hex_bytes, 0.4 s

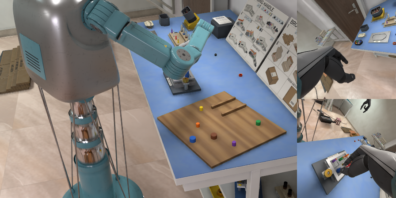R 101 831 1617, -1 100 0, -54 0 84, 0, tips 15 35 125, 16 57 126, 7 44 67. L -399 702 2139, 0 100 0, -35 0 -93, 26, tips 15 -18 124, 15 -75 125, 7 -43 74. Base. Camera 949, -4 52 85, 100 8 0

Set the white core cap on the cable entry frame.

746BA783A800818121FF9800800800800800800800800800800800800800800800BA2800800800800800800800800800800800800
